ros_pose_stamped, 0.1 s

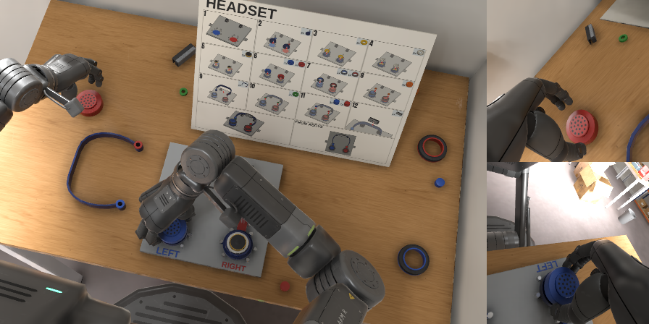R 286 3 46, 0 -1 -100, -69 72 -1, 54, tips 15 10 125, 23 80 125, 6 79 126, -10 40 66, -22 39 59. L 521 250 47, 0 0 -100, -97 26 0, 61, tips 15 -9 125, 24 -85 126, 6 -84 126, -10 -40 66, -21 -39 60. Base. Camera 55 -177 1083, 35 7 -93, 21 -98 1
right_pose: {position: {x: 0.2864, y: 0.0033, z: 0.0464}, orientation: {x: 0.372, y: -0.928, z: 0.004, w: 0.001}}
right_gripper: {position: 0.0541}
right_thumb: {thumb_x: 0.0147, thumb_y: 0.0103, thumb_z: 0.1246}
right_index: {index_x: 0.0233, index_y: 0.0801, index_z: 0.1255}
right_middle: {middle_x: 0.0061, middle_y: 0.0787, middle_z: 0.1261}
right_ring: {ring_x: -0.0099, ring_y: 0.0404, ring_z: 0.0657}
right_little: {little_x: -0.0216, little_y: 0.0393, little_z: 0.0593}
left_pose: {position: {x: 0.5212, y: 0.2498, z: 0.0472}, orientation: {x: 0.609, y: -0.793, z: -0.001, w: 0.002}}
left_gripper: {position: 0.0608}
left_thumb: {thumb_x: 0.0150, thumb_y: -0.0086, thumb_z: 0.1249}
left_index: {index_x: 0.0238, index_y: -0.0845, index_z: 0.1257}
left_middle: {middle_x: 0.0062, middle_y: -0.0843, middle_z: 0.1256}
left_ring: {ring_x: -0.0096, ring_y: -0.0399, ring_z: 0.0658}
left_little: {little_x: -0.0214, little_y: -0.0388, little_z: 0.0596}
base: {forward: 0.0000, left: 0.0000, turn_left: 0.000}

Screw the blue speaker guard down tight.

right_pose: {position: {x: 0.2861, y: 0.0032, z: 0.0465}, orientation: {x: 0.160, y: -0.987, z: 0.000, w: -0.001}}
right_gripper: {position: 0.0360}
right_thumb: {thumb_x: 0.0158, thumb_y: 0.0252, thumb_z: 0.1231}
right_index: {index_x: 0.0234, index_y: 0.0729, index_z: 0.1245}
right_middle: {middle_x: 0.0061, middle_y: 0.0727, middle_z: 0.1236}
right_ring: {ring_x: -0.0099, ring_y: 0.0404, ring_z: 0.0627}
right_little: {little_x: -0.0206, little_y: 0.0393, little_z: 0.0573}
left_pose: {position: {x: 0.5209, y: 0.2492, z: 0.0476}, orientation: {x: 0.609, y: -0.793, z: -0.001, w: 0.001}}
left_gripper: {position: 0.0611}
left_thumb: {thumb_x: 0.0149, thumb_y: -0.0087, thumb_z: 0.1249}
left_index: {index_x: 0.0238, index_y: -0.0844, index_z: 0.1257}
left_middle: {middle_x: 0.0062, middle_y: -0.0842, middle_z: 0.1256}
left_ring: {ring_x: -0.0097, ring_y: -0.0399, ring_z: 0.0658}
left_little: {little_x: -0.0212, little_y: -0.0388, little_z: 0.0596}
